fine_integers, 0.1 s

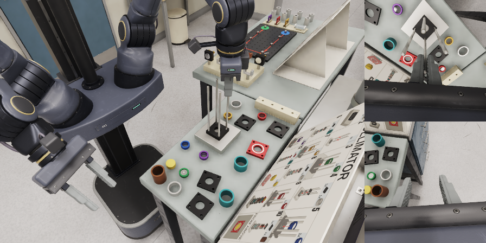R 510 -217 177, 60 22 -77, 35 -94 0, 48. L 501 196 196, -1 0 -100, -68 73 1, 5. Base. Camera 834 -220 630, -56 41 -72, 67 74 -9
51001,-21653,17681,-27994,-5036,-10213,4761,50056,19641,19569,11538,-29171,-58,502,0,0,0

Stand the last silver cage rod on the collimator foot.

51016,-21629,17677,-28000,-5038,-10210,4761,50261,19611,19596,4138,-31096,-74,234,-7,10,-4
